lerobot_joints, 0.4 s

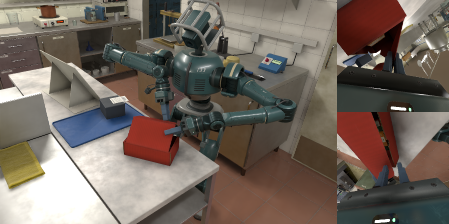R joints 114 26 -98 117 -90 63 -8, 408 23 140, 31 35 -88, -91 -14 -38, 26. L joints 86 60 -94 117 -79 14 -67, 494 77 124, 46 -83 -33, 68 9 72, 7. Torso joints 344. Base. Camera 1304 500 751, -77 -40 -50, -48 88 3
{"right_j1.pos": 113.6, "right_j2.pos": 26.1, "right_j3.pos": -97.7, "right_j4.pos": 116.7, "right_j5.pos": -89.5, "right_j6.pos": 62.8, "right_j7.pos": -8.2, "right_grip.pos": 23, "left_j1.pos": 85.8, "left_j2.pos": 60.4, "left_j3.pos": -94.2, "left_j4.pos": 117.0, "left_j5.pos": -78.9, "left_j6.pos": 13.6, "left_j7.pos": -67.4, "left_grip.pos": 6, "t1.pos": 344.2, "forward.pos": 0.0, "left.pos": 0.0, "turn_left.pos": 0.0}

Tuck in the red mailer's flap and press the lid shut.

{"right_j1.pos": 110.9, "right_j2.pos": 24.6, "right_j3.pos": -100.7, "right_j4.pos": 112.2, "right_j5.pos": -91.3, "right_j6.pos": 60.0, "right_j7.pos": -11.4, "right_grip.pos": 23, "left_j1.pos": 85.7, "left_j2.pos": 60.3, "left_j3.pos": -94.4, "left_j4.pos": 116.8, "left_j5.pos": -78.8, "left_j6.pos": 13.4, "left_j7.pos": -66.8, "left_grip.pos": 0, "t1.pos": 345.3, "forward.pos": 0.1, "left.pos": 0.2, "turn_left.pos": 0.0}
